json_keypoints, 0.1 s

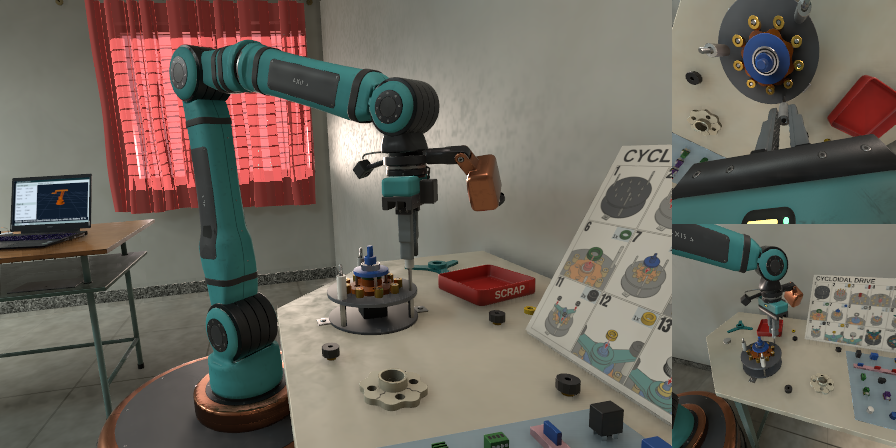R 474 -240 118, 0 0 -100, 27 96 0, 14. Camera 490 -923 282, -19 97 -17, 98 18 -6
{"arm": {"points": [473.8, -240.4, 237.9, 469.7, -256.6, 117.9, 478.6, -224.2, 117.9]}}

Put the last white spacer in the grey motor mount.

{"arm": {"points": [474.2, -240.2, 232.8, 471.4, -249.6, 112.7, 476.8, -230.3, 112.8]}}
